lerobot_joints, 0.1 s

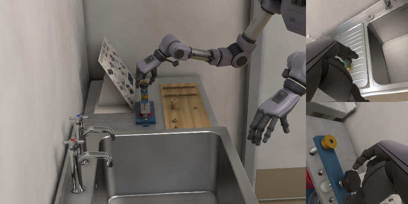R joints 15 20 93 7 -64 -13, 576 -444 153, 12 -35 -93, 99 15 7, 35, tips 15 12 124, 24 81 126, 5 43 74, -11 40 66, -27 38 59. L joints 17 41 115 38 -89 16, 520 425 293, 0 0 -100, -100 0 0, 96, tips 15 12 123, 26 -105 124, 5 -106 125, -16 -106 122, -40 -102 103. Torso joints 588. Base. Camera 1269 1410 923, -34 -85 -40, -92 38 -3
{"right_j1.pos": 14.7, "right_j2.pos": 19.8, "right_j3.pos": 92.7, "right_j4.pos": 7.0, "right_j5.pos": -63.7, "right_j6.pos": -12.8, "right_grip.pos": 37, "right_thumb_x.pos": 15.2, "right_thumb_y.pos": 11.8, "right_thumb_z.pos": 124.2, "right_index_x.pos": 23.5, "right_index_y.pos": 80.6, "right_index_z.pos": 125.9, "right_middle_x.pos": 5.0, "right_middle_y.pos": 43.3, "right_middle_z.pos": 74.1, "right_ring_x.pos": -11.3, "right_ring_y.pos": 40.3, "right_ring_z.pos": 65.6, "right_little_x.pos": -27.1, "right_little_y.pos": 38.0, "right_little_z.pos": 59.0, "left_j1.pos": 16.6, "left_j2.pos": 40.6, "left_j3.pos": 115.1, "left_j4.pos": 37.6, "left_j5.pos": -89.2, "left_j6.pos": 16.0, "left_grip.pos": 100, "left_thumb_x.pos": 15.0, "left_thumb_y.pos": 12.0, "left_thumb_z.pos": 123.1, "left_index_x.pos": 25.9, "left_index_y.pos": -105.4, "left_index_z.pos": 124.4, "left_middle_x.pos": 5.0, "left_middle_y.pos": -106.2, "left_middle_z.pos": 125.3, "left_ring_x.pos": -16.1, "left_ring_y.pos": -106.3, "left_ring_z.pos": 121.7, "left_little_x.pos": -39.7, "left_little_y.pos": -102.0, "left_little_z.pos": 103.2, "t1.pos": 588.0, "forward.pos": 0.0, "left.pos": 0.0, "turn_left.pos": 0.0}

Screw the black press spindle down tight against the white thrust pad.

{"right_j1.pos": 16.7, "right_j2.pos": 24.0, "right_j3.pos": 91.4, "right_j4.pos": 18.7, "right_j5.pos": -67.3, "right_j6.pos": -10.9, "right_grip.pos": 37, "right_thumb_x.pos": 15.4, "right_thumb_y.pos": 11.9, "right_thumb_z.pos": 124.3, "right_index_x.pos": 23.9, "right_index_y.pos": 80.7, "right_index_z.pos": 125.9, "right_middle_x.pos": 5.0, "right_middle_y.pos": 43.3, "right_middle_z.pos": 73.8, "right_ring_x.pos": -11.6, "right_ring_y.pos": 40.3, "right_ring_z.pos": 64.9, "right_little_x.pos": -27.2, "right_little_y.pos": 38.0, "right_little_z.pos": 59.1, "left_j1.pos": 16.7, "left_j2.pos": 40.5, "left_j3.pos": 115.0, "left_j4.pos": 37.5, "left_j5.pos": -89.2, "left_j6.pos": 16.0, "left_grip.pos": 100, "left_thumb_x.pos": 15.0, "left_thumb_y.pos": 12.0, "left_thumb_z.pos": 123.1, "left_index_x.pos": 25.9, "left_index_y.pos": -105.4, "left_index_z.pos": 124.4, "left_middle_x.pos": 5.0, "left_middle_y.pos": -106.2, "left_middle_z.pos": 125.3, "left_ring_x.pos": -16.1, "left_ring_y.pos": -106.3, "left_ring_z.pos": 121.7, "left_little_x.pos": -39.7, "left_little_y.pos": -102.0, "left_little_z.pos": 103.2, "t1.pos": 588.0, "forward.pos": 0.1, "left.pos": 0.1, "turn_left.pos": 0.0}
